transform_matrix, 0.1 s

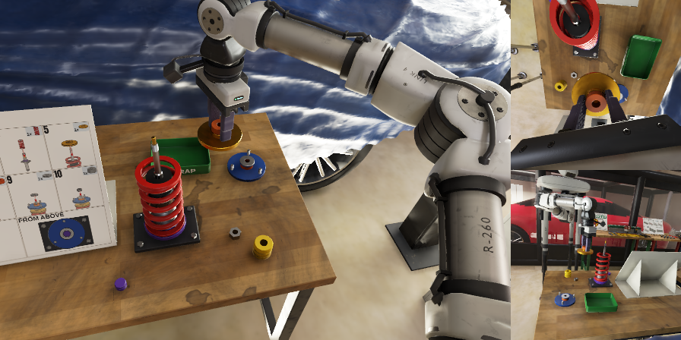R 824 -8 988, 0 1 -100, 99 17 0, 34. Camera 320 185 1446, 60 -34 -73, -40 -91 10
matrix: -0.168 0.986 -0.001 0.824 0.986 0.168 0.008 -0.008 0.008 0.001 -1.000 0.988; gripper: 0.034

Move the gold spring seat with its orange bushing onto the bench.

matrix: -0.116 0.993 0.000 0.827 0.993 0.116 0.008 -0.022 0.008 0.001 -1.000 0.932; gripper: 0.020
